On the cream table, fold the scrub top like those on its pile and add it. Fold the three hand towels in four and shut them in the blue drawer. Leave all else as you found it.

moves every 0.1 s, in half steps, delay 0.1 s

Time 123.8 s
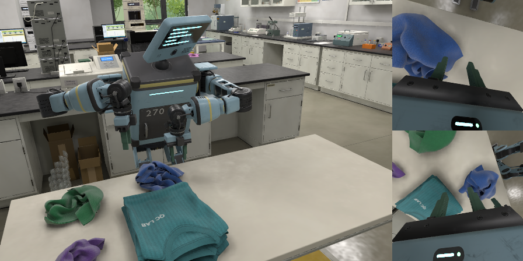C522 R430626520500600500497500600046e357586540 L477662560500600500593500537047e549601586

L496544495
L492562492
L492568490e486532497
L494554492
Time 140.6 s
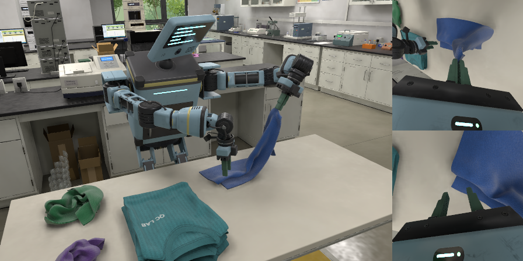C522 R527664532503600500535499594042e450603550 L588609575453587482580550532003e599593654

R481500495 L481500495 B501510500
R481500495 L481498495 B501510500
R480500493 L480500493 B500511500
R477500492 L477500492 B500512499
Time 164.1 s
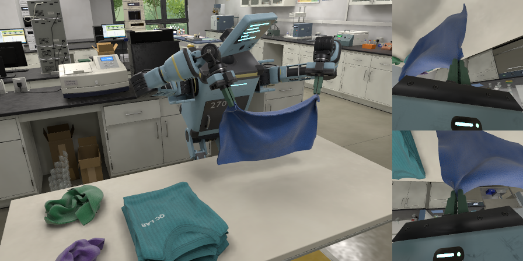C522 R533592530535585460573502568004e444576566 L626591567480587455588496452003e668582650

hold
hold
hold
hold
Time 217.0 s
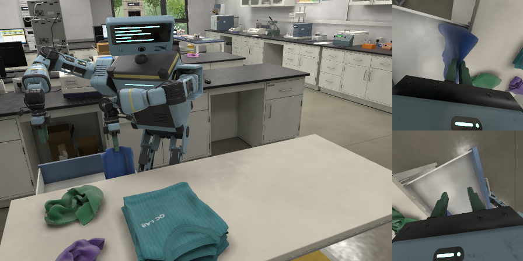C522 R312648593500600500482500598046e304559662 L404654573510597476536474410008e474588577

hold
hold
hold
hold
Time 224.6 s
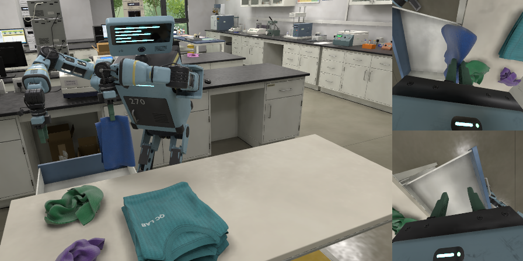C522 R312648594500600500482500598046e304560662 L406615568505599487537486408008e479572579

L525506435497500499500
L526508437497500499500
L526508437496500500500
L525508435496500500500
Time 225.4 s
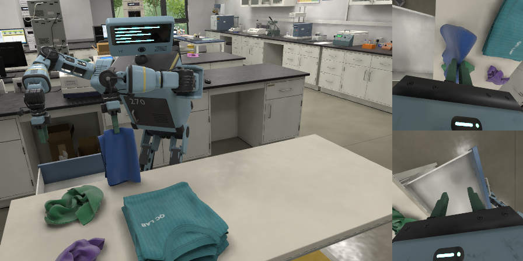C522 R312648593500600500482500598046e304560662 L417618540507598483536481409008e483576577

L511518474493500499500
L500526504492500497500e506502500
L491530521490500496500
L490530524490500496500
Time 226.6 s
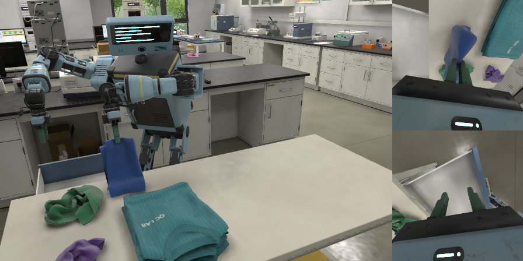C522 R312648593500600500482500598046e304559662 L415631545512594469535467413008e483580576

L486506534495500498500e488492503
L486506534e490496502
L486504534497500499500e490496502
L486506534497500497500
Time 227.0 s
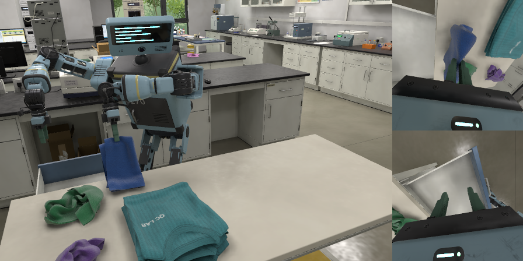C522 R312648593500600500482500598046e304559662 L411632553513593467535464413008e481579577

L488518533497500497500
L489528531497500499500
L489534531497500499500
L486534530
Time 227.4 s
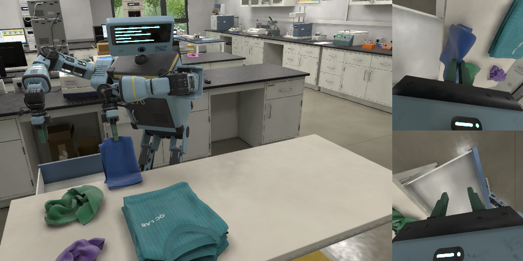C522 R312648593500600500482500598046e304560662 L409636560514593465534462414008e478580577

L487534531497500499500
L489534531496500500500
L488534529
L489534531497500499500
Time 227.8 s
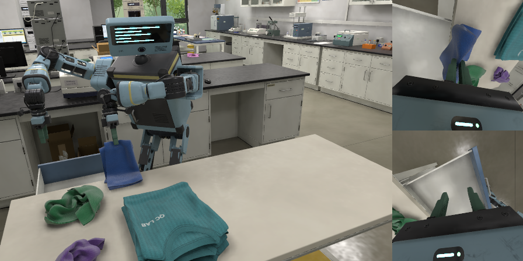C522 R312648593500600500482500598046e304560662 L406644567515592463534460415008e474583577

L489534531
L488534529497500499500e478508505
L489534531497500497500e476508505
L488530529
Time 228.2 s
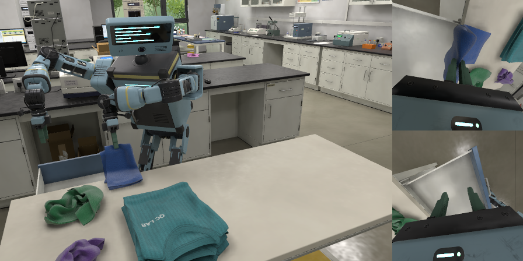C522 R312648593500600500482500598046e304559662 L404651573515591462534459415008e469587578

L492520518
L498504505498500501500
L500500500
hold
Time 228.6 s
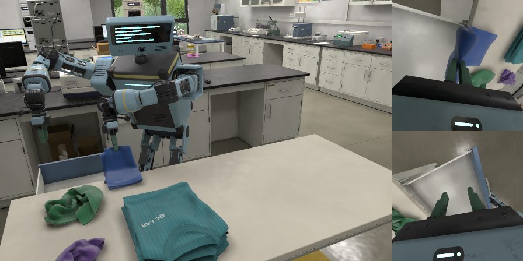C522 R312648593500600500482500598046e304559662 L402656577516591461534458416008e465589579

hold
hold
hold
L496516510
L493534520
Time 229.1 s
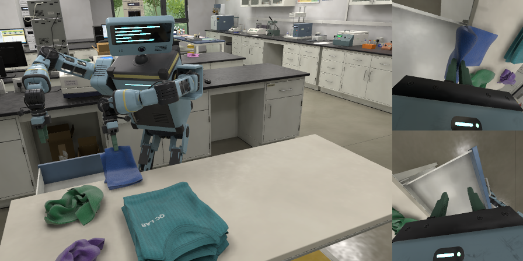C522 R312648593500600500482500598046e304559662 L402656577516591461534458416008e465589579

L490542524
L490542524
L492542523
L492542523
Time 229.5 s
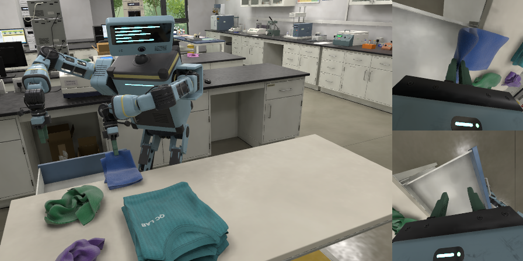C522 R312648593500600500482500598046e304559662 L400665582516591461534458416008e462594580

L490542524
L488542524e478522509
L490540524e480520508
L492540523e480524510
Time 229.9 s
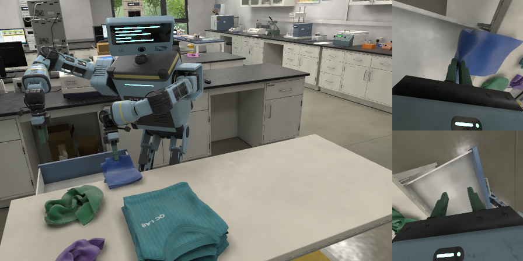C522 R312648593500600500482500598046e304559662 L398674587516591461534458416008e457600581

L492540523e481526512
L490540524e481526512
L489538526503502501500e483526511
L488532529505502502500
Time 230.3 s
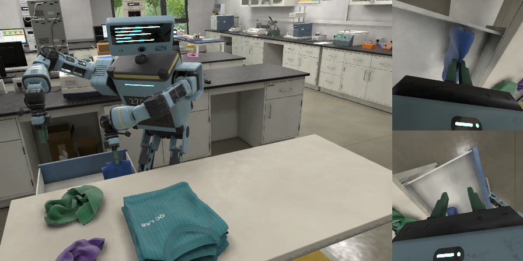C522 R312648593500600500482500598046e304559662 L396683592516591461534458416008e453605584

L488528529505500502500
L489530531505500502500
L487528531505500502500
L487528531505500502500
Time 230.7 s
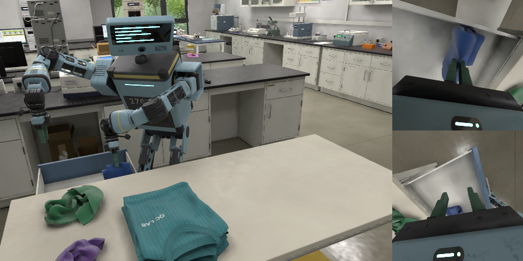C522 R312648593500600500482500598046e304559662 L393690599514593465534462414008e450611586

L488528529506500504500
L488530529506500504500
L488530529508500503500
L487528531508500503500
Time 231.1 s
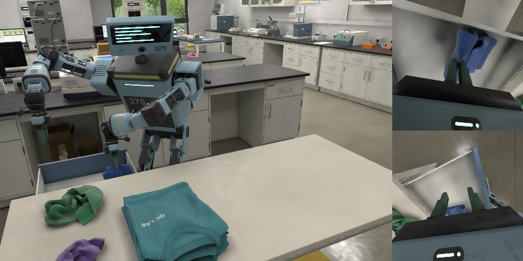C522 R312648593500600500482500598046e304559662 L391696605512594469535467412008e448616589

L487526531508500503500
L489524531510500504500e491514510
L489522531513500505500
L488520529511500506500
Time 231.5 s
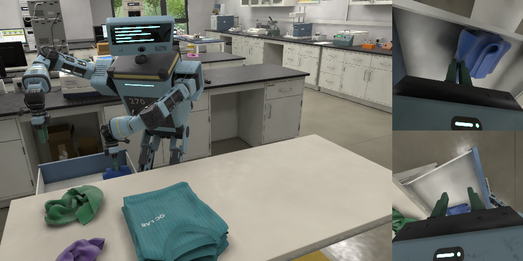C522 R312648593500600500482500598046e304559662 L388702612510596475536473411008e446621592

L488522529510500504500
L489522531512500504500
L487522531513500505500
L488520529511500506500
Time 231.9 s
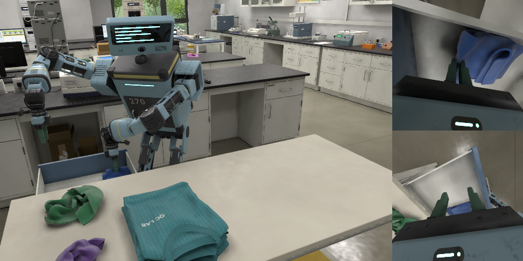C522 R312648593500600500482500598046e304559662 L386707618507598483537482409008e445625594

L494512516508500503500
L498504505
hold
hold
L504484490497500499500
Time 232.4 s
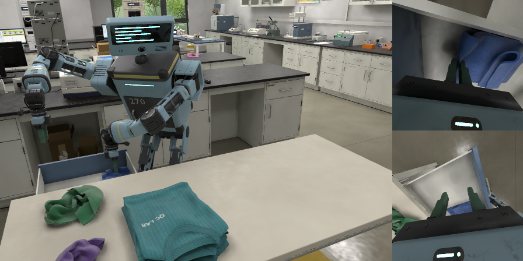C522 R312648593500600500482500598046e304559662 L384709621505599487537486408008e445628595

L510468476
L512462471495500498500
L512464471495500498500
L512464471495500498500
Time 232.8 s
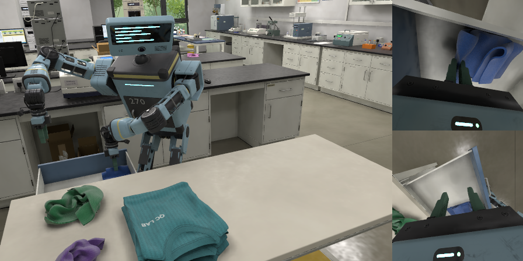C522 R312648593500600500482500598046e304559662 L386704617506599484537483408008e447624592

L513462469495500498500
L514462466495500498500e510466483
L514464462497500497500
L515464459497500497500
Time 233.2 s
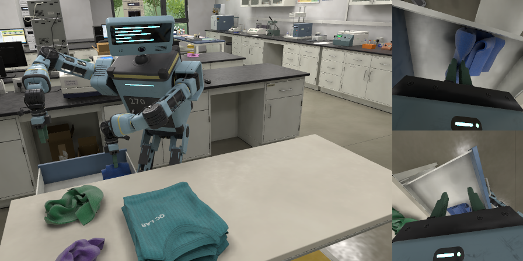C522 R312648593500600500482500598046e304559662 L389695611507598481536479409008e450618588

L518464460
L515462459496500500500
L515464459495500498500
L516464461
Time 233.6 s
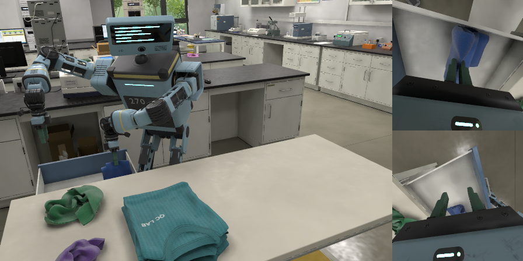C522 R312648593500600500482500598046e304559662 L392687602508597479536477410008e455612584

L516464461497500497500
L516466461
L515470463497500499500
L514472466
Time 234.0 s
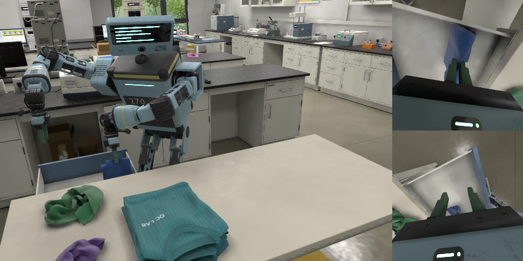C522 R312648593500600500482500598046e304559662 L396680593509597477536475410008e460606581

L514472466e520474490
L513472464
L513472464
L513470464497500499500
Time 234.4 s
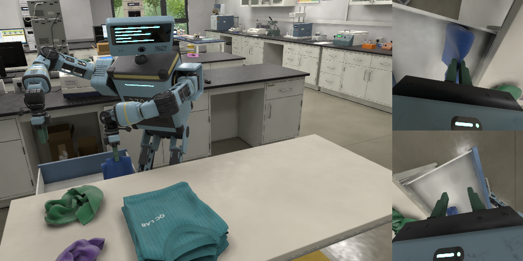C522 R312648593500600500482500598046e304560662 L399673586509597477536475410008e465602579

L512472467
L507482480
hold
hold
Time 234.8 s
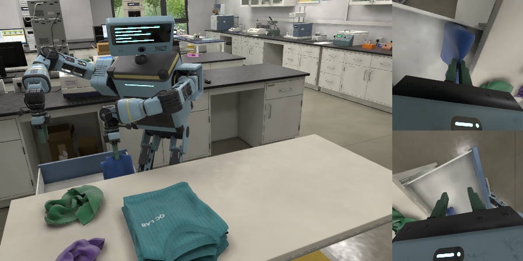C522 R312648593500600500482500598046e304559662 L401668579509597476536474410008e469598577

hold
hold
hold
hold
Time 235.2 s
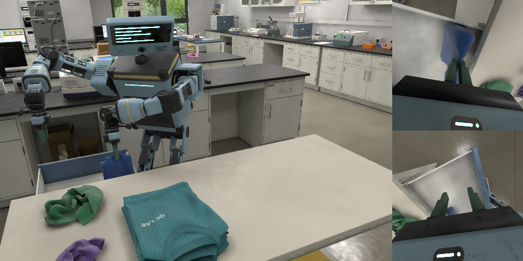C522 R312648593500600500482500598046e304560662 L401668579510597476536474410008e469598577

hold
hold
hold
hold
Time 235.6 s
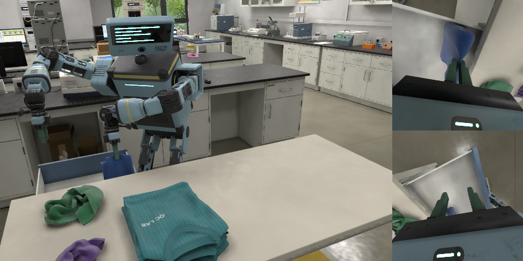C522 R312648593500600500482500598046e304560662 L401668579510597476536474410008e469598577

hold
hold
hold
L502500499
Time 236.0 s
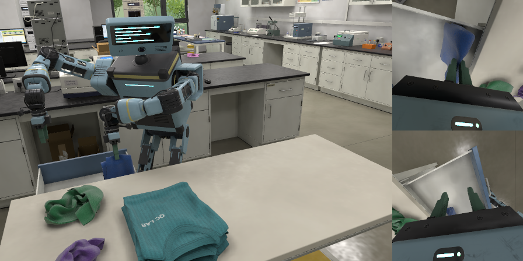C522 R312648593500600500482500598046e304559662 L401668579510597476536474410008e469598577

hold
L499504507
L489514522497500499500
L486524534
L486526538495500498500
L485524537
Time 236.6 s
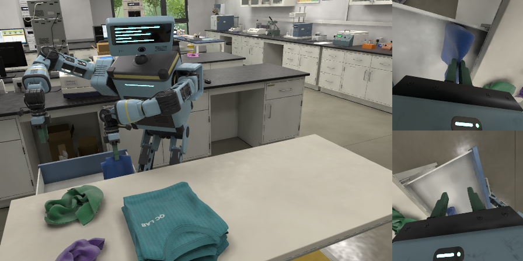C522 R312648593500600500482500598046e304559662 L399671584510596475536473411008e466600578

L485524537
L487526536497500499500e469510513
L485526537495500498500
L485526537
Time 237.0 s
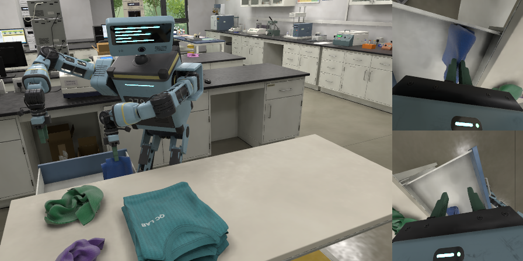C522 R312648593500600500482500598046e304559662 L396677592511596473536471411008e460604581

L487528536500500500500
L488530533503500501500
L488532533503500501500
L488532533503500501500
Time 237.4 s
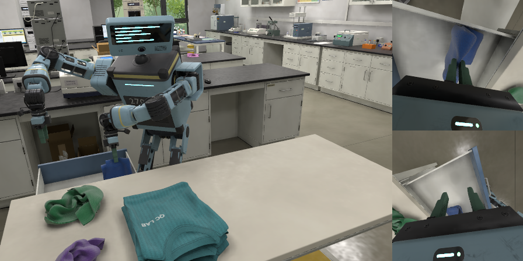C522 R312648593500600500482500598046e304559662 L393683599511596472536470411008e454608584

L485530532503500501500
L485530532503500503500
L486532534
L488532533503500501500
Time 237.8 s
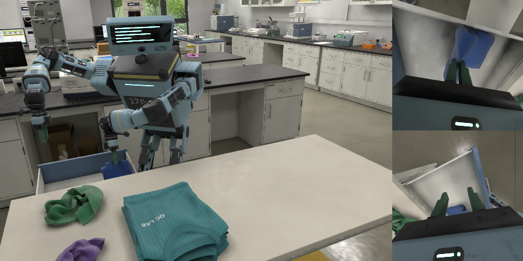C522 R312648593500600500482500598046e304559662 L390690606510596475536473411008e450614587

L488532533503500501500
L487530531505500502500
L489528526510500504500e495516509
L491526521511500506500
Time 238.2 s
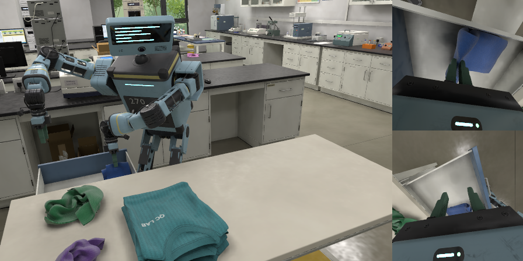C522 R312648593500600500482500598046e304559662 L387697613509597477536476410008e446619591

L491526521511500506500
L492526523513500505500
L492526523513500505500
L491526521513500505500
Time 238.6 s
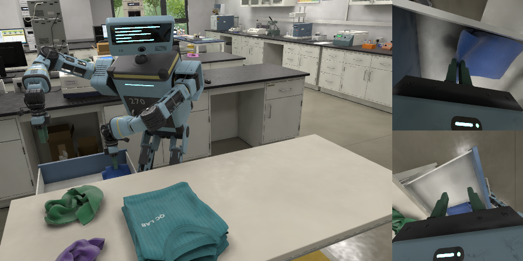C522 R312648593500600500482500598046e304559662 L386703618505599486537485408008e447623592

L491526521513500505500
L492520518510500504500
L496510510
L497502503503500501500
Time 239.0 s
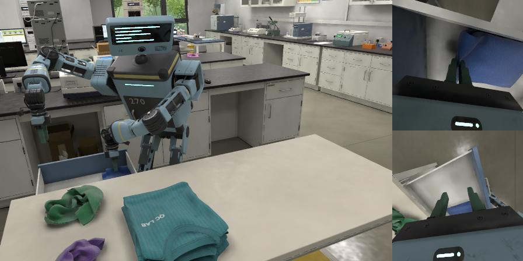C522 R312648593500600500482500598046e304559662 L384708622502600494537494407008e448628594

hold
hold
hold
L501498502503500501537
L499496503505500502500
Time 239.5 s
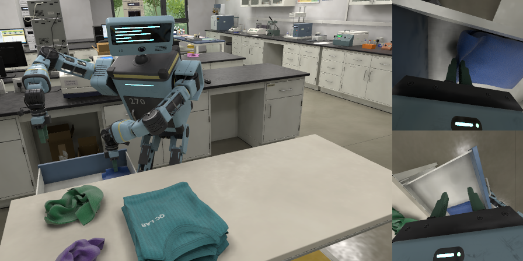C522 R312648593500600500482500598046e304559662 L384708623502600495537495407008e448628594

L496494506507500501500
L497492508508500503500
L496486510509500505500
L496482512508500503500
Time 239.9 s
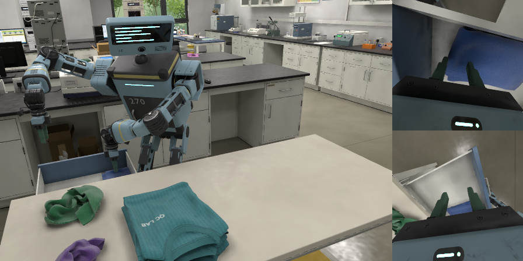C522 R312648593500600500482500598046e304559662 L383707624500600500537500407045e449629593

L495480513508500503500
L496476510508500503500
L498460501503500501500
L501442493495500498500e494460485
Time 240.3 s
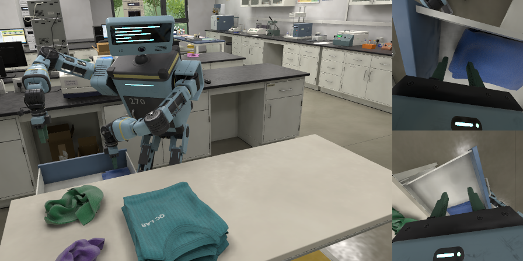C522 R312648593500600500482500598046e304559662 L382702627498600506537506407045e451628592

L504434490491500495500
L505434487492500497500
L509432470495500498500
L515430453
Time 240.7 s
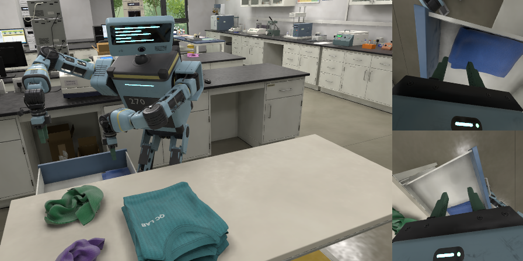C522 R312648593500600500482500598046e304559662 L383687624499600500537500407045e450619589

L517428443
L517426443e534450473
L516426446e532450478
L516426446e531454481
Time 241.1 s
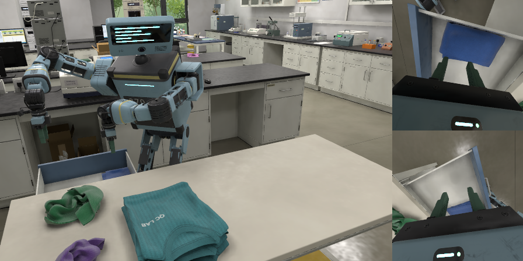C522 R312648593500600500482500598046e304559662 L387671612500600500537500407045e456610583

L516428444e530456483
L515434448
L509458468
L504486490
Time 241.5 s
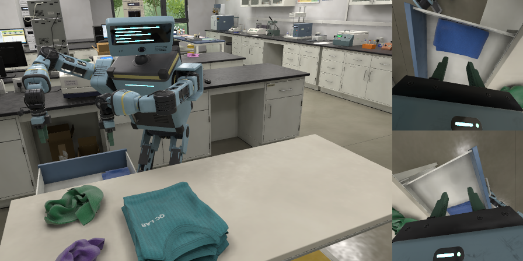C522 R312648593500600500482500598046e304560662 L390656601499600500537500407045e463600579

hold
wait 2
R498498501501502502500
R494496502501504502500
R489492505500506500500
